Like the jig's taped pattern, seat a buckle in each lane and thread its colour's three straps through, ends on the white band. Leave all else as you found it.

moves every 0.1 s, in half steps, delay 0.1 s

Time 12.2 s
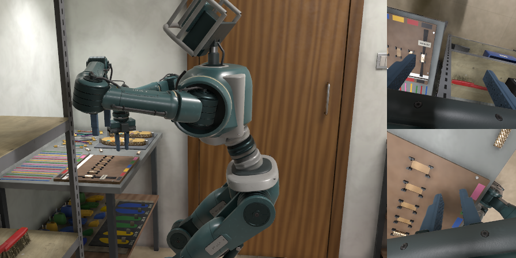C515 R425633667499600500589501546027e479572720 L422590589500600500487500401110e433547515

R548506586500554500500
R542512578500546500500
R533514561500532500500
R522512539500518500500
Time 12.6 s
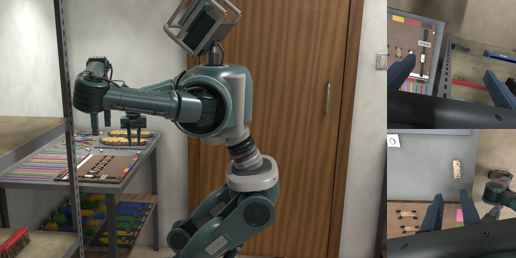C515 R435634685500600500600500509027e497570728 L422590589500600500487500401110e433547515

R512508518501508498500
R503502505
hold
hold
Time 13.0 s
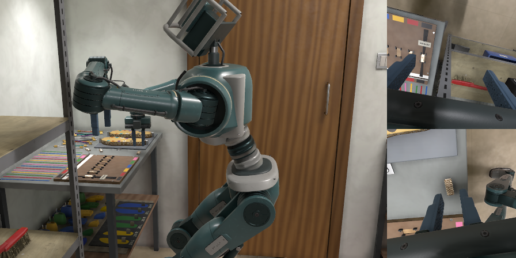C515 R438636690501600500600499500027e502569730 L422590589500600500487500401110e433547515

R498512501499502502494
R497524503499504502500
R498534506500508500500
R499536504500508500500
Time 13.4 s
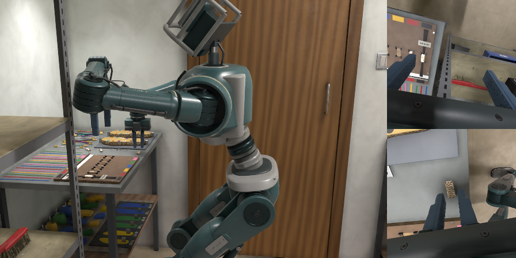C515 R438639691500600500600500498021e502570730 L422590589500600500487500401110e433547515

R499530502500506500500
R499522502
hold
R498504499
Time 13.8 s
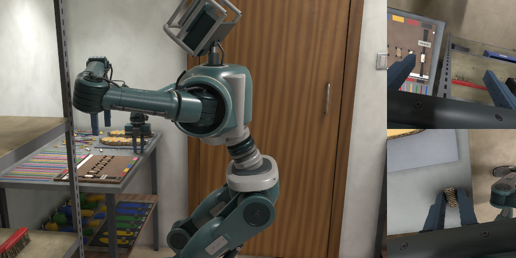C515 R438645691500600500600500494021e501571729 L422590589500600500487500401110e433547515

hold
R501500498500500500488
hold
hold
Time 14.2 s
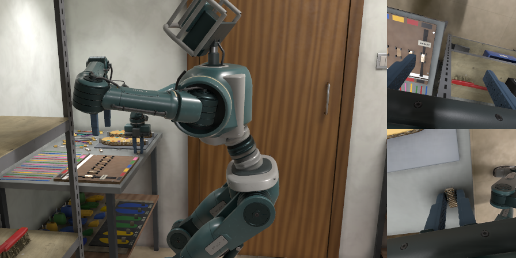C515 R438645691500600500600500494014e500572729 L422590589500600500487500401110e433547515

hold
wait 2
R498484499500498500500
R497466495500496500500
R490460483500486500500e486486498
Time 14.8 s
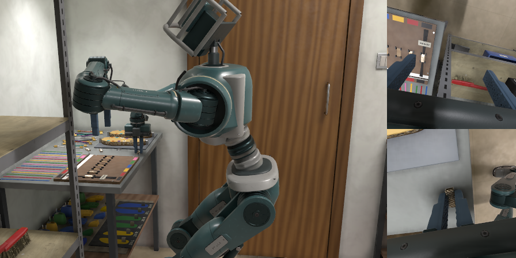C515 R437644691500600500600500495013e501571729 L422590589500600500487500401110e433547515

R480466467500474500500
R469474450501462498500
R463480440500454500500
R460488437500450500500
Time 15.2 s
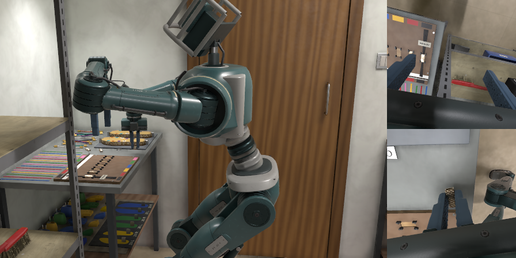C515 R434637685500600500599500512013e495570728 L422590589500600500487500401110e433547515

R460496437500448500500
R458500434500448500500
R458500434499448502500
R458500434499446502500
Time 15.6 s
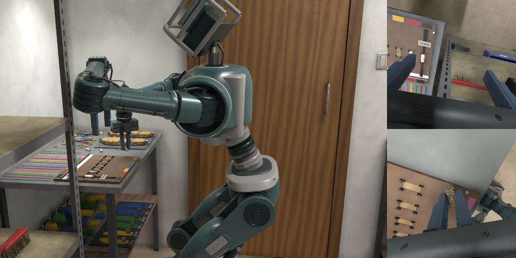C515 R425635671501600500588500548013e481572721 L422590589500600500487500401110e433547515

R460500437500446500500
R460500437500448500500
R460500435500448500500
R460500435500448500500
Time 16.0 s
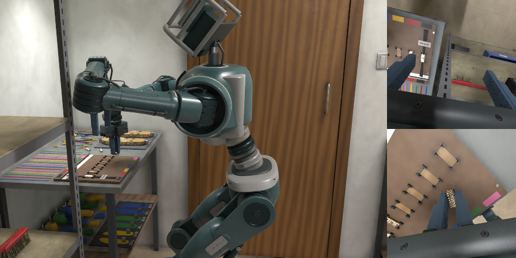C515 R417635657500600500563500578013e468573712 L422590589500600500487500401110e433547515

R460502435499448502500
R460508437499450502500
R462516437500456500500
R469520450500468500500
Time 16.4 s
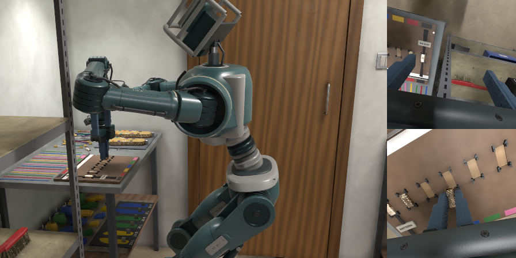C515 R408636643500600500529500596013e458574701 L422590589500600500487500401110e433547515

R477518464499478502500
R486510482
hold
R500500500500500500500
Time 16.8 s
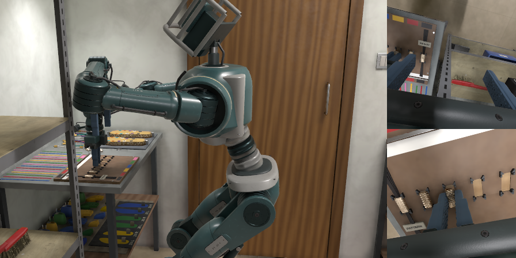C515 R403639635500600500512500599013e452576692 L422590589500600500487500401110e433547515

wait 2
R501504502
R503508503
R502512501
R500512500
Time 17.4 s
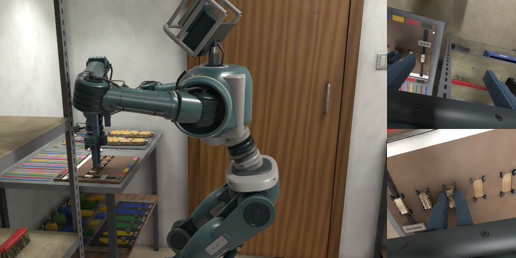C515 R404640635500600500512500599013e453576693 L422590589500600500487500401110e433547515

R500512500
R500512500
R500512500
R500512500
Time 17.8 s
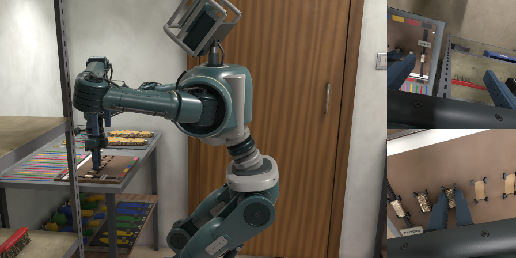C515 R404642635500600500512500599013e453577692 L422590589500600500487500401110e433547515

R500500500
hold
hold
hold
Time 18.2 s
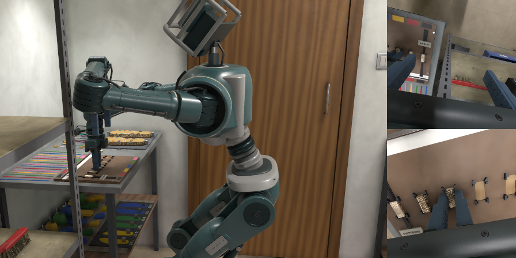C515 R404643635500600500512500599013e453578692 L422590589500600500487500401110e433547515

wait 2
R500500500500500500510
R500500500501500498507
hold
R500500500500500500500
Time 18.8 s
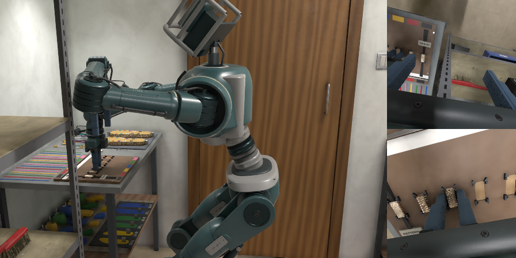C515 R404643635500600500512500599020e453578692 L422590589500600500487500401110e433547515

R500496500
R499482502
R499468504500502500507
R496464513500506500500
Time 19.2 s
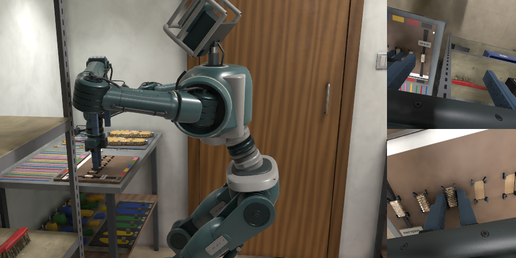C515 R404641635500600500512500599020e453577692 L422590589500600500487500401110e433547515

R495470524500512500500
R495478532500516500500
R495486538500518500500
R492490558500528500500
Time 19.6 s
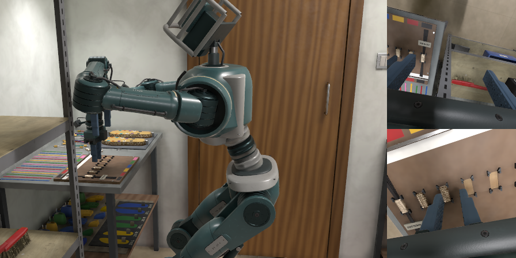C515 R403635640500600500520500598027e454574695 L422590589500600500487500401110e433547515

R488490580500538500500
R483494597500546500500
R483498603500550500500
R485500606500552500500
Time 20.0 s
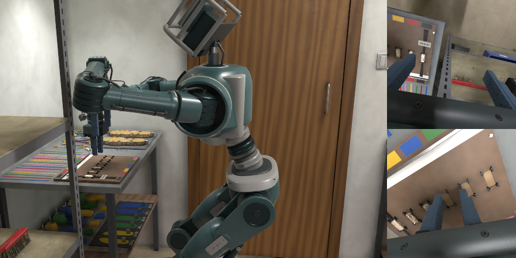C515 R400633655500600500544500590027e459573703 L422590589500600500487500401110e433547515

R485500606500554500500
R483500605500554500500
R483502605500552500500
R484506601502546501500
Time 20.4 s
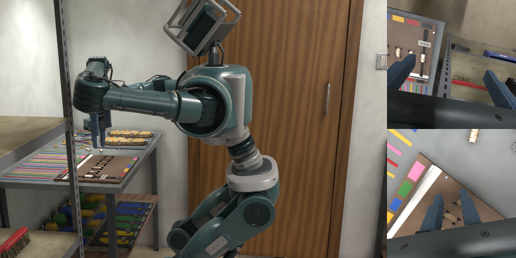C515 R397633678500600500575500566027e465572709 L422590589500600500487500401110e433547515

R486512594502540499500
R491516570500528500500
R493514546500518500500
R496508522
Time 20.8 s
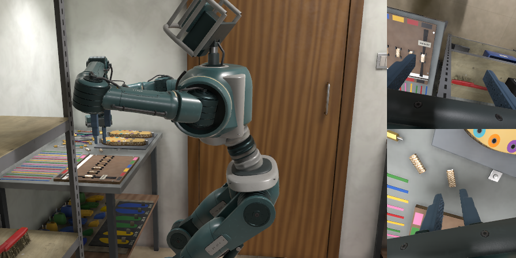C515 R394635697501600500591499542027e467573711 L422590589500600500487500401110e433547515

hold
hold
R501500498502500501494
R500510500
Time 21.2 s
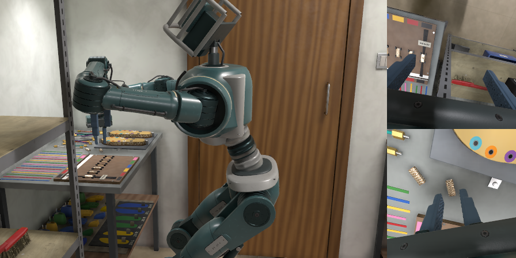C515 R393636699501600500592499539027e467573711 L422590589500600500487500401110e433547515

R500522500500502500500
R500532500500504500500
R500536500500504500500
R500530500
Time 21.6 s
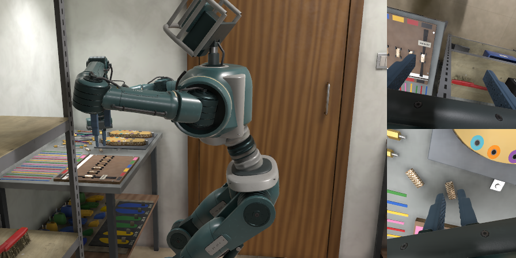C515 R393640699501600500593499537021e467575711 L422590589500600500487500401110e433547515

R500522500499502502500
hold
hold
hold
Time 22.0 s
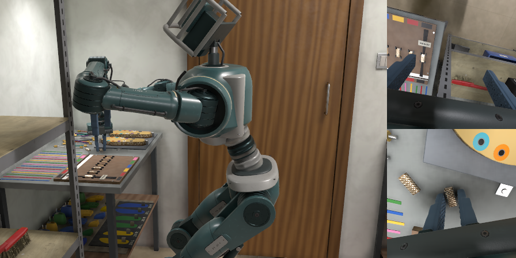C515 R393645699500600500593500536021e467577710 L422590589500600500487500401110e433547515

R498500499500500500489
hold
R500500500
hold
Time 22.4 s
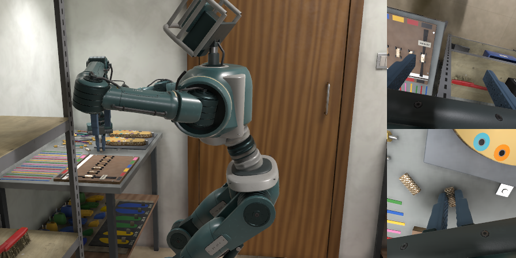C515 R393645699500600500593500536013e467577710 L422590589500600500487500401110e433547515

hold
R500500500500500500496
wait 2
R501484498
R502468494500496500500
R505460476500486500500
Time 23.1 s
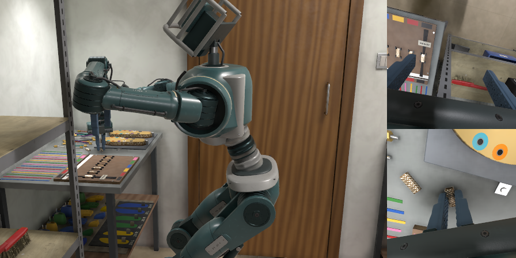C515 R393643699500600500593500536013e467576710 L422590589500600500487500401110e433547515

R508464457501474498500
R514470437501462498500
R517480424498454499500
R519490418498450499500
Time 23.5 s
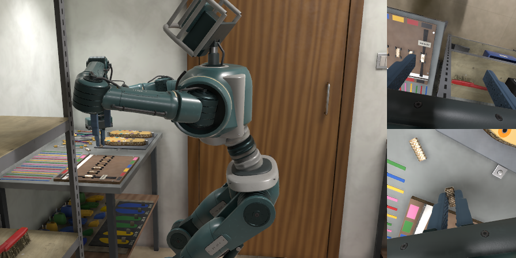C515 R395636689500600501583500555013e467573711 L422590589500600500487500401110e433547515

R517496418500448500500
R517500418500448500500
R517500418500448500500
R517500418498450499500
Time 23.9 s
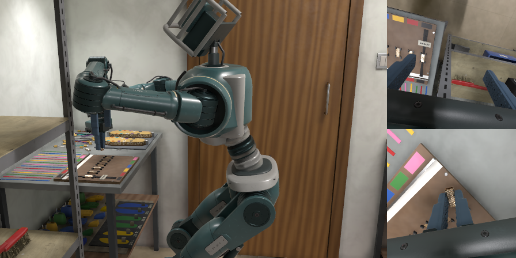C515 R399635672500600500557500582013e465573709 L422590589500600500487500401110e433547515

R517502418499450498500
R519508418501452498500
R518514420500458500500
R514518437500470500500e482504476
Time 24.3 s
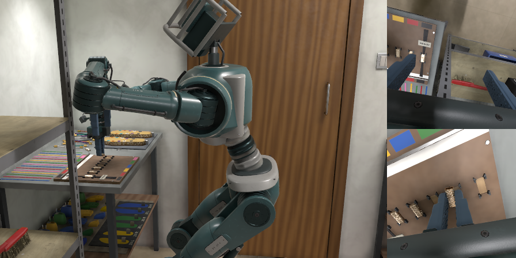C515 R403636654500600501524499597013e461574704 L422590589500600500487500401110e433547515

R508518458498482499500e486504482
R504510478498490499500
hold
hold
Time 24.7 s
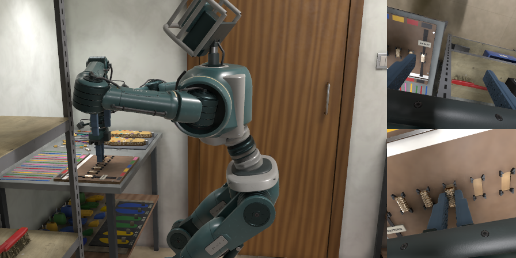C515 R405639646501600500512500599013e458575700 L422590589500600500487500401110e433547515

hold
R500502500
R502506501
R502510501
R502512501
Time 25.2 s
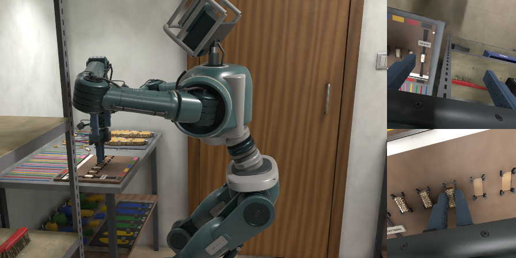C515 R405640646501600500512500599013e458576700 L422590589500600500487500401110e433547515

R500512500
R500512500
R500510500
R500510500
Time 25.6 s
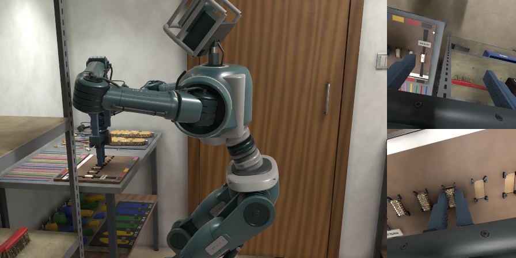C515 R405642647501600500512500599013e458577700 L422590589500600500487500401110e433547515

R500510500
R500514500
R500500500
hold
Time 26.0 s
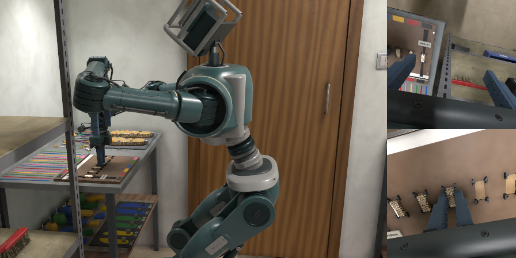C515 R405643647500600500512500599013e458577700 L423590589500600500487500401110e433547515

hold
hold
hold
hold
R500500500500500500510 L497500481
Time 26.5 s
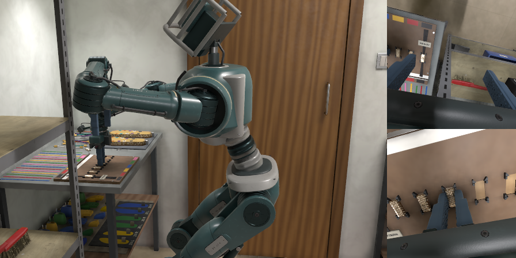C515 R405643647501600500512500599013e458577700 L422590589500600500487500401110e433547515

R500498500502500501507 L495500459
R500484500 L492500431
R501466502499502502507 L490500416
R506458510 L490500424
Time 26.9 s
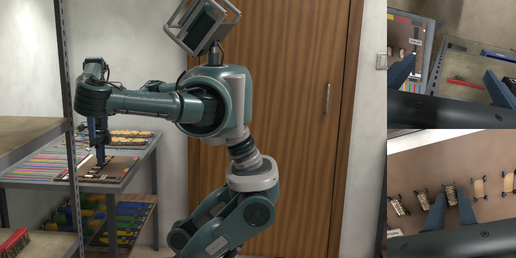C515 R405640647500600501512499599021e458577700 L421590578500600500487500401110e436548507

R509462519501504504500 L494502446
R512470524501506504500 L497502474
R516474532501508504500 L498500491
R526468549502510509500
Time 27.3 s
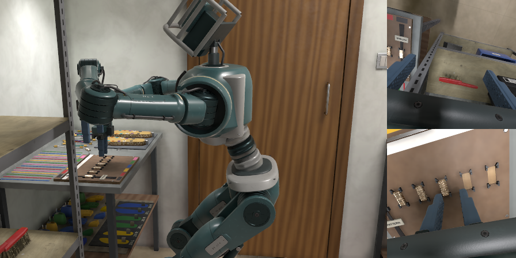C515 R407633651497600500516500599027e460573704 L420590569500600500487500401110e441550497

R534456570503514513500
R545450590504520516500
R551450598506522516500
R549454597506522516500
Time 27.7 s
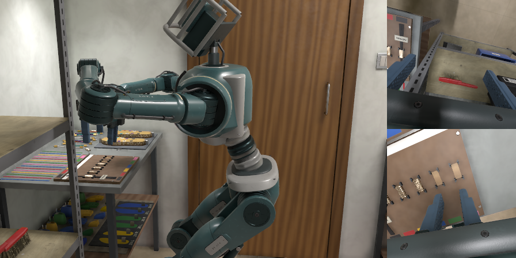C515 R415624666488599504527500596027e473569717 L420590569500600500487500401110e441550498

R546458588506520516500
R535470566505514512500
R523480544504510507500
R509490521
